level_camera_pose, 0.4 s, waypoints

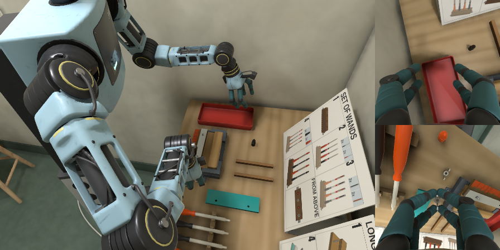R -27 750 454, 16 98 14, -20 -11 97, 0, tips 18 -8 130, 19 6 131, -19 7 131, -19 -7 131. L 183 706 796, 40 91 -9, -46 11 -88, 62, tips 19 39 131, 19 -39 131, -19 -39 131, -19 40 131. Base. Camera 837, -5 73 68, 100 7 0
R493687363516598514480489597000t500500500i500500500m500500500r500500500 L546676449540591491454511412062t500500500i500500500m500500500r500500500 B500500500

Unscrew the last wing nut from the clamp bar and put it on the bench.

R492702355500600500523500597000t500507497i500486493m500488494r500512494 L546676449540591491454511412063t500500499r500500499
